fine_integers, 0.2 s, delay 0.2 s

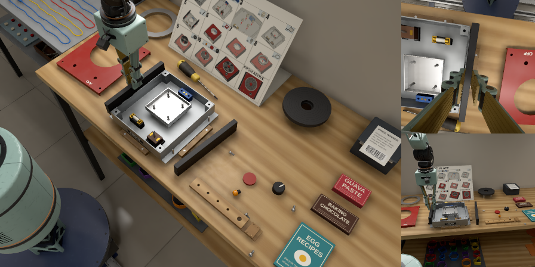R 241 -463 98, 0 0 -100, 75 66 0, 15. Base. Camera -534 -585 947, 54 -6 -84, -12 -99 0
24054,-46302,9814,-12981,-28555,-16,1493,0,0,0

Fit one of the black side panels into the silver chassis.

24100,-46334,7686,-12994,-28562,-4,805,-13,2,-2
